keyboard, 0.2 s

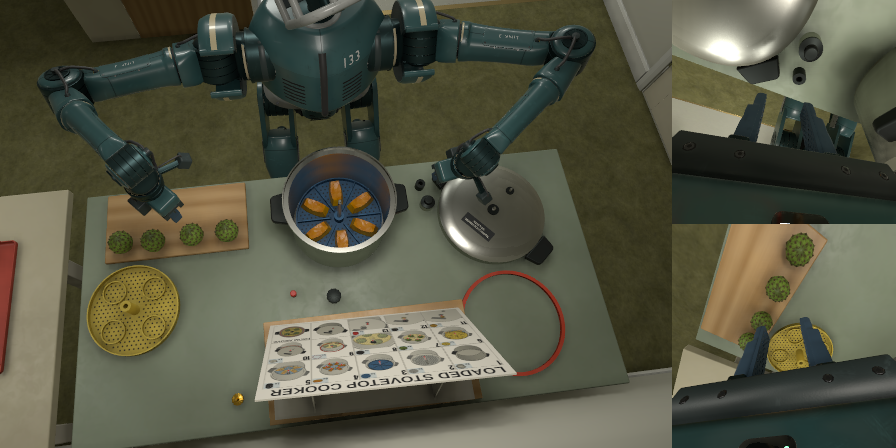R -353 941 368, -1 100 0, 78 1 -63, 38. L 279 1043 508, -9 95 30, -95 0 -30, 42. Base. Camera 1962, 1 94 34, 100 -1 0

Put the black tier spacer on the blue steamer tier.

L> a22 f27 w13 i4 q2 j1
